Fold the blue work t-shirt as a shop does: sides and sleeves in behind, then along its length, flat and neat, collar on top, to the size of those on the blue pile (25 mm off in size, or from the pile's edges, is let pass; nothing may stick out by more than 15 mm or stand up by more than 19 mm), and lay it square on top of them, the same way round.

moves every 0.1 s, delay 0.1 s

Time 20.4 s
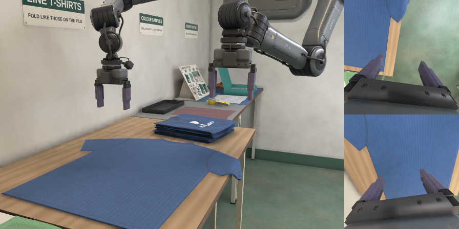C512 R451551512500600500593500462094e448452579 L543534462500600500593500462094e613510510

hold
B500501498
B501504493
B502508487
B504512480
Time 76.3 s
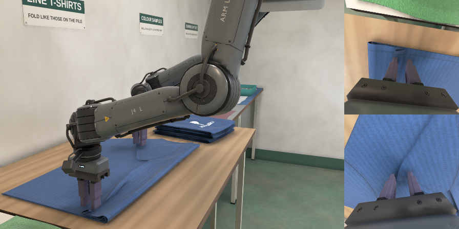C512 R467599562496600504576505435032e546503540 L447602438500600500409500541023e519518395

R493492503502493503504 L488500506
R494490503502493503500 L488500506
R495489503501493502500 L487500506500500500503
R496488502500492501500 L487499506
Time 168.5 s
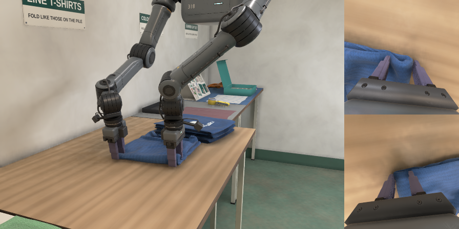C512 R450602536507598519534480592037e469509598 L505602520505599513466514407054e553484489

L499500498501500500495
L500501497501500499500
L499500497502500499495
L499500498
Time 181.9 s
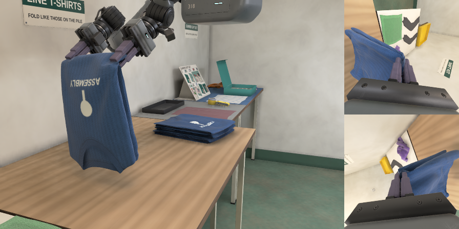C512 R422508494448561440541579545007e439495613 L463508457448561441460421454009e563431468

R496490496498500502500 L497490496498500502500
R497490496498500502500 L497492497498500502500e500494501
R497492497 L497493497
R498496498499500501500 L498495498
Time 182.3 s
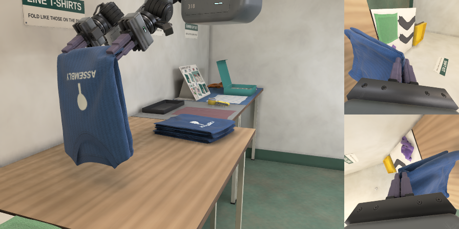C512 R420504492446558439538582543007e438493612 L462504455446558439462418457009e563429468

hold
hold
hold
hold
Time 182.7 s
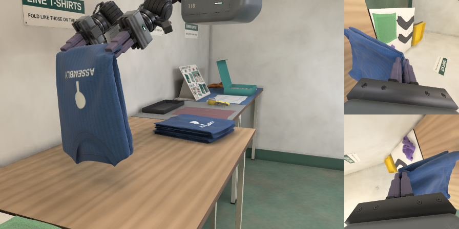C512 R420504492446557439538582543007e437492612 L462503455446558439462418457009e563429468

hold
hold
hold
hold
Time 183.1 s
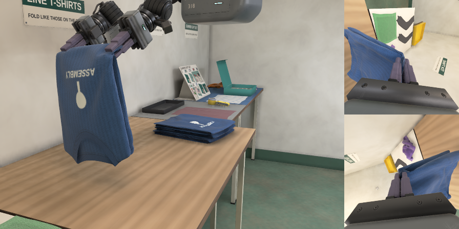C512 R420504492446557439538582543007e437492612 L462504455446558439462418457009e563429468

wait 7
R500498499 L499500499500500501500
R499497499501500501500 L498500498501500502500
R498495498502500502500 L498501497502500502500
R497494497502500503500 L498501497502500503500
R497494497503500503500 L497501497502500503500
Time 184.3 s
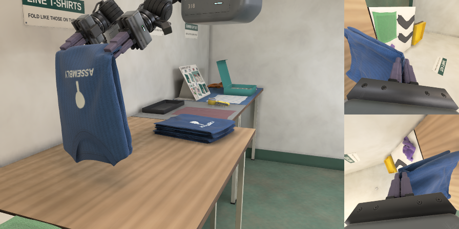C512 R419502491444557440536582544007e437492610 L461504454445558440464418455009e564429468

R497495497503500503500 L497502497502500503500
R497494496502500503500 L497502497502500504500
R497494497502500503500 L497501498502501503500
R499495497502500503500 L498501498502501502500
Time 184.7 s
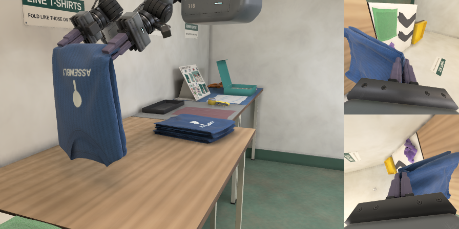C512 R418500490442557442532582548007e436490607 L460505453442557442468418452009e566430467

R499496498502500502500 L498501498502500502500
R499498499
hold
hold
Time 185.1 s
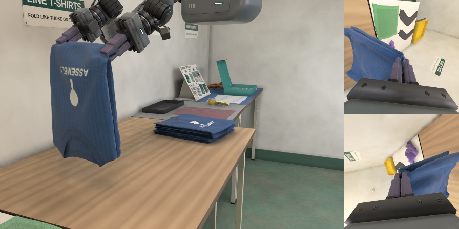C512 R417498489441557443531581550007e436489606 L459505452441557443469419450009e566430467

hold
hold
hold
hold
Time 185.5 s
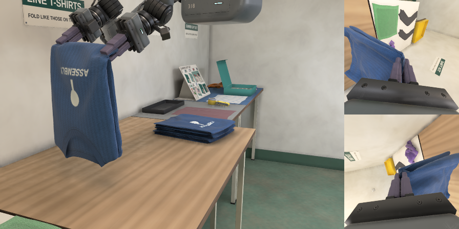C512 R417498489441557443531581550007e436489606 L459505452441557443469419450009e566430467

hold
hold
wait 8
Re503504500
Re507510501
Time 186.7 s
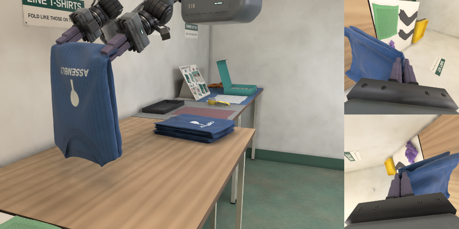C512 R417498489441557443531581550007e437490606 L459505452441557443469419450009e566431467

Re511512501
Re511511500
Re511510499
Re511510498
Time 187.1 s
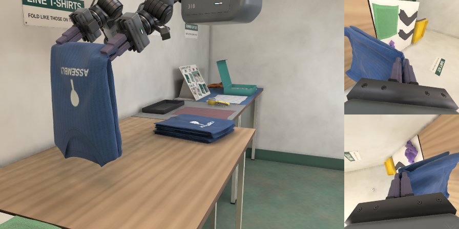C512 R417498489441557443531581550007e442496606 L459505452441557443469419450009e566431467

Re512509496
Re512508495
Re513507493
Re515508492
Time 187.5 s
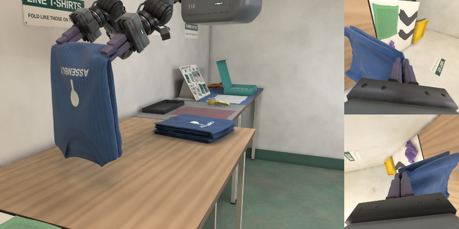C512 R417498489441557443531581550007e448500604 L459505452441557443469419450009e566431467

Re516507491
Re518507489
Re520507487
Re518506489
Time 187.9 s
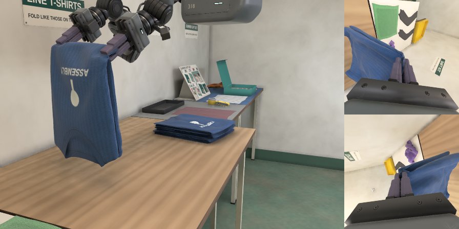C512 R417498489441557443531581550007e455503600 L459505452441557443469419450009e566431467

hold
hold
hold
hold
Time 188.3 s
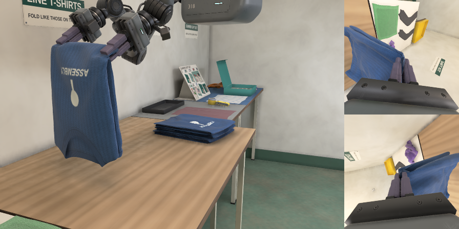C512 R417498489441557443531581550007e459504597 L459505452441557443469419450009e566431467

hold
hold
hold
Le507515497
Le515533496
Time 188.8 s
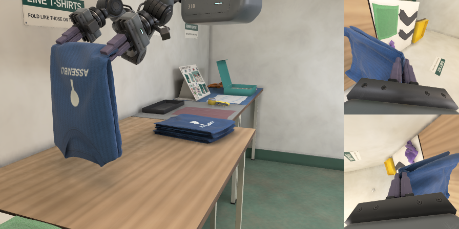C512 R417498489441557443531581550007e459504597 L459505452441557444469419450009e567433467

Le516538498
R500500500 Le515538500
Le514538502
L500500500e512538505
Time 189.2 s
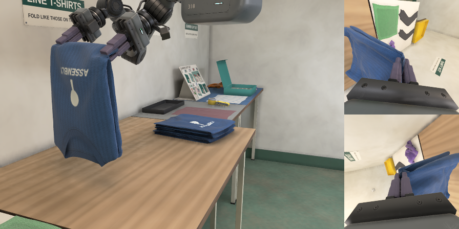C512 R417498489441557443531581550007e459504597 L459505452441558444469419450009e574450466

Le511537507
Le509536509
Le508536511
Le506535513
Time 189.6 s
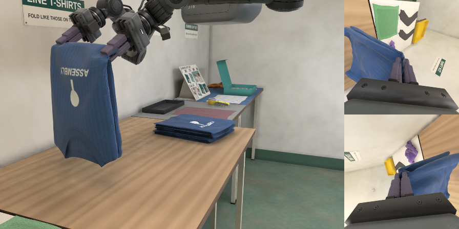C512 R417498489441557443531581550007e459504597 L459505452441558444469419450009e578467470

Le505534515
Le504534518
Le503532519
Le502531520
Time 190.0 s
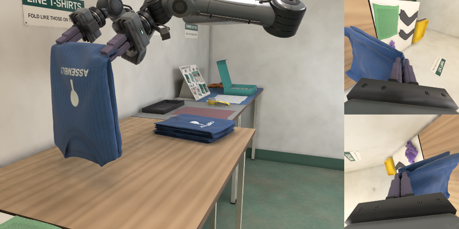C512 R417498489441557443531581550007e459504597 L459505452441558444469419450009e579482478

Le500529521
Le499527522
Le498525523
Le496523524
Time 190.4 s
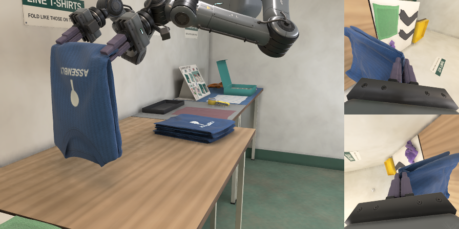C512 R417498489441557443531581550007e459504597 L459505452441558444469419450009e579495489

Le495521524
Le494519524
Le493517524
Le493512519
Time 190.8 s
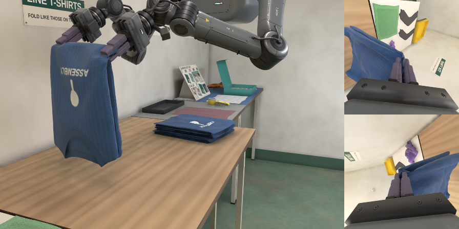C512 R417498489441557443531581550007e459504597 L459505452441558444469419450009e576502497

hold
hold
hold
hold
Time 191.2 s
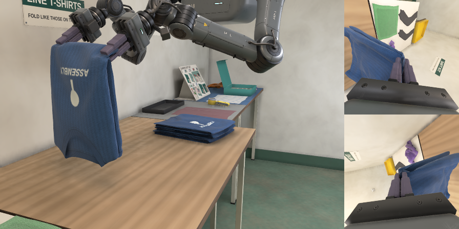C512 R417498489441557443531581550007e459504597 L459505452441557443469419450009e575505502

hold
hold
hold
hold
hold
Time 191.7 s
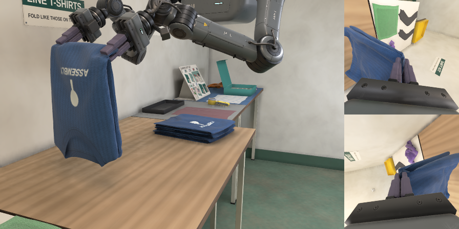C512 R417498489441557443531581550007e459504597 L459505452441557443469419450009e575505502

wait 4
B499501496
B496502490
B493504482
B490505475
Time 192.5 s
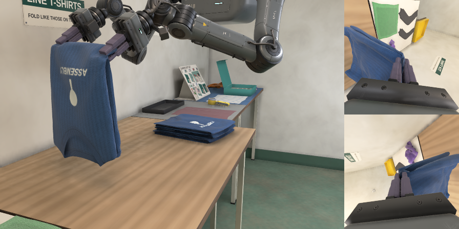C512 R416498492439557445532581549007e461504601 L457505454440557445468419451009e574505502

B488507468
B485509461
B483510455
B481511449
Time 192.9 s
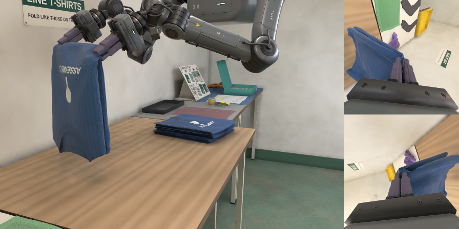C512 R412498509434557451537581545007e469504613 L449505467434557451463419455009e569505502

B479513443
B477514438
B475515434
B474516430
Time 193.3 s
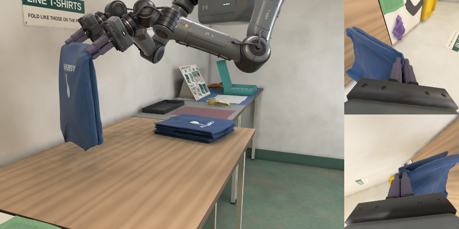C512 R410498538426557464544581538007e485504631 L438505491426557464456419462009e562505503

B473517426
B472518423
B471519421
B470519419
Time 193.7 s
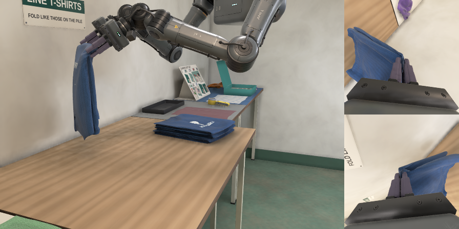C512 R414498576420557482552581527007e509504649 L431505523420557482448419473009e554505506

B470519418
B470519418
B470519419
B470519419
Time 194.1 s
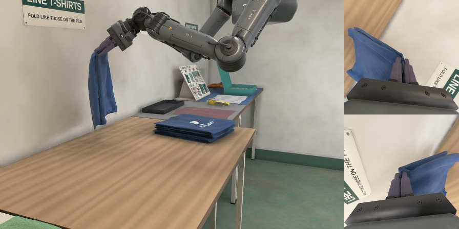C512 R428498615418557503557581513006e539504661 L431505559418557503443419487009e547505512

B471519421
B472518423
B473517427
B474516430
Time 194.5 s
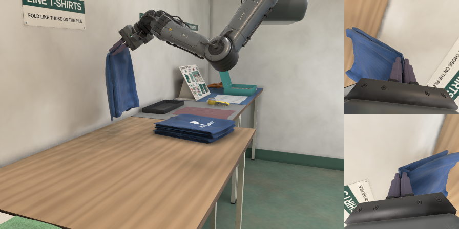C512 R451498647421557522558581499006e569504665 L440505592421557522442419501009e541505518

B476515434
B477514438
B479513443
B481511449
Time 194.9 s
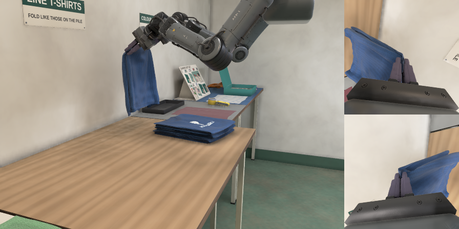C512 R475498669427557538557581487006e594504663 L454505617427557538443419513009e538505524

B483510456
B486508462
B489507469
B491505476
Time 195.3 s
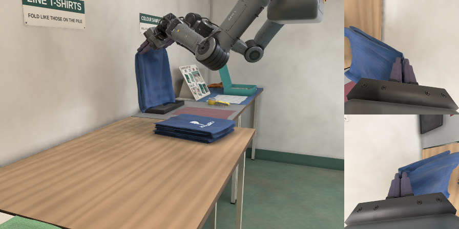C512 R493498680433557547555581480006e609504660 L465505632433557547445419520009e536505529

B493504483
B496502490
hold
hold
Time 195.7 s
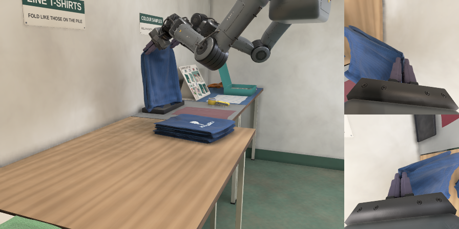C512 R500498683435557550554581477006e613504658 L470505637435557550446419523009e536505530

hold
hold
hold
hold
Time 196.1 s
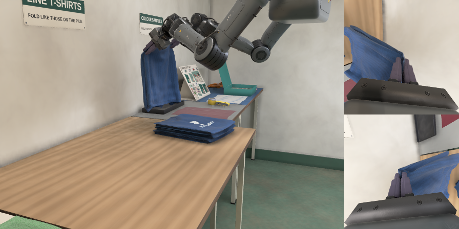C512 R499498683435557550554581477006e613504659 L469505637435557550446419523009e536505530

hold
hold
hold
hold
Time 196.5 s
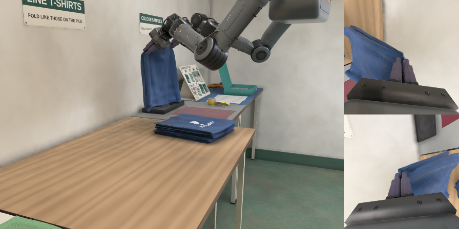C512 R499498683435557550554581477006e613504658 L469505637435557550446419523009e536505530

hold
hold
hold
hold
hold
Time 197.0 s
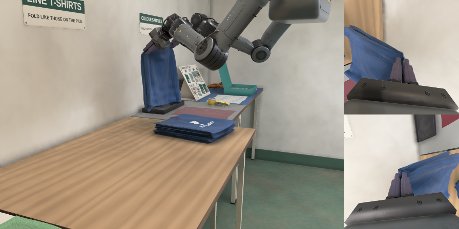C512 R499498683435557550554581477006e613504658 L469505637435557550446419523009e536505530

hold
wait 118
R499504500 L500504499
R498509500 L499508499
R498512499500499500500 L499512498
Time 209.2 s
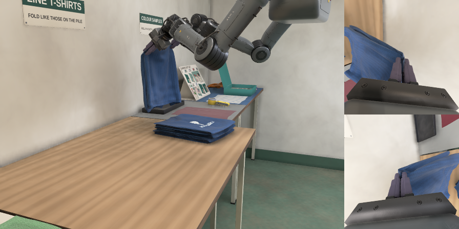C512 R499500684435557550554581477006e613505657 L469507637435557550446419523009e536505529

R498513498 L499513498500499500500
R498515498 L500514497
R498516498499499501500 L500514497500499501500
R498515498 L499515497
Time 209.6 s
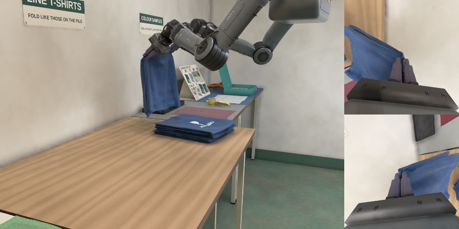C512 R498507683434557549554581478006e615508653 L469513635434557549446419522009e536505526

R499514497 L500514496499499500500
R503513495 L503512495
R509512492 L507511493500500501500
R515511488500500501500 L513511489500501501500
